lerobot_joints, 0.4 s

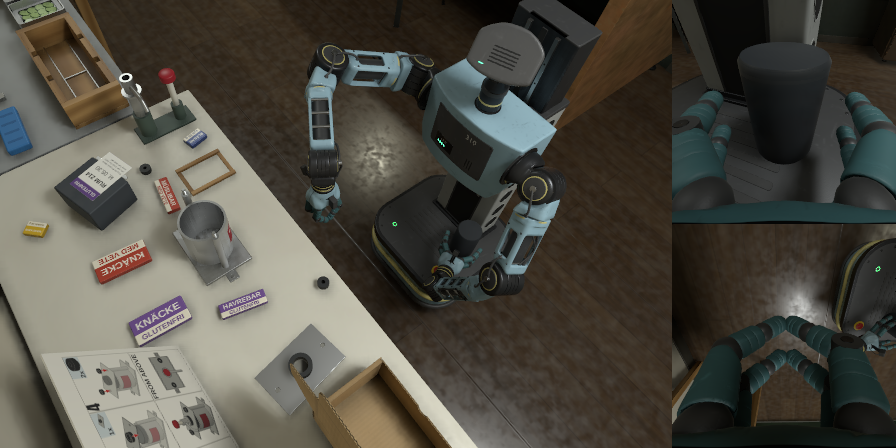R joints 111 26 -106 87 -71 84 57, 501 -91 703, -1 1 -100, -100 -1 1, 0, tips 19 -5 130, 19 8 131, -19 9 130, -19 -4 130. L joints 33 24 -116 61 133 -76 -58, 40 113 327, -92 -34 -17, -35 94 0, 110, tips 19 63 131, 19 -63 131, -19 -63 131, -19 63 131. Torso joints 372. Base. Camera 920 473 1839, -32 -39 -86, -80 59 3
{"right_j1.pos": 110.7, "right_j2.pos": 26.4, "right_j3.pos": -106.2, "right_j4.pos": 87.1, "right_j5.pos": -70.5, "right_j6.pos": 84.2, "right_j7.pos": 56.5, "right_grip.pos": 0, "right_thumb_x.pos": 18.7, "right_thumb_y.pos": -4.9, "right_thumb_z.pos": 130.2, "right_index_x.pos": 18.6, "right_index_y.pos": 8.2, "right_index_z.pos": 130.6, "right_middle_x.pos": -18.6, "right_middle_y.pos": 8.8, "right_middle_z.pos": 130.0, "right_ring_x.pos": -18.6, "right_ring_y.pos": -4.3, "right_ring_z.pos": 130.3, "left_j1.pos": 32.7, "left_j2.pos": 24.0, "left_j3.pos": -116.0, "left_j4.pos": 60.9, "left_j5.pos": 132.9, "left_j6.pos": -76.0, "left_j7.pos": -57.7, "left_grip.pos": 98, "left_thumb_x.pos": 18.6, "left_thumb_y.pos": 63.0, "left_thumb_z.pos": 130.9, "left_index_x.pos": 18.6, "left_index_y.pos": -62.8, "left_index_z.pos": 131.0, "left_middle_x.pos": -18.6, "left_middle_y.pos": -62.8, "left_middle_z.pos": 131.0, "left_ring_x.pos": -18.6, "left_ring_y.pos": 62.8, "left_ring_z.pos": 131.0, "t1.pos": 372.5, "forward.pos": 0.0, "left.pos": 0.0, "turn_left.pos": 0.0}

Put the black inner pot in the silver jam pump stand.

{"right_j1.pos": 110.6, "right_j2.pos": 26.4, "right_j3.pos": -106.2, "right_j4.pos": 87.1, "right_j5.pos": -70.5, "right_j6.pos": 84.2, "right_j7.pos": 56.5, "right_grip.pos": 0, "right_thumb_x.pos": 18.8, "right_thumb_y.pos": -3.4, "right_thumb_z.pos": 129.9, "right_index_x.pos": 18.6, "right_index_y.pos": 4.4, "right_index_z.pos": 129.1, "right_middle_x.pos": -18.6, "right_middle_y.pos": 5.5, "right_middle_z.pos": 128.5, "right_ring_x.pos": -18.6, "right_ring_y.pos": -1.1, "right_ring_z.pos": 128.9, "left_j1.pos": 29.2, "left_j2.pos": 23.1, "left_j3.pos": -116.1, "left_j4.pos": 62.1, "left_j5.pos": 131.2, "left_j6.pos": -71.7, "left_j7.pos": -56.8, "left_grip.pos": 98, "left_thumb_x.pos": 18.6, "left_thumb_y.pos": 63.2, "left_thumb_z.pos": 130.4, "left_index_x.pos": 18.6, "left_index_y.pos": -62.9, "left_index_z.pos": 131.5, "left_middle_x.pos": -18.6, "left_middle_y.pos": -62.9, "left_middle_z.pos": 131.5, "left_ring_x.pos": -18.6, "left_ring_y.pos": 62.8, "left_ring_z.pos": 131.5, "t1.pos": 372.5, "forward.pos": 0.2, "left.pos": 0.0, "turn_left.pos": 0.0}
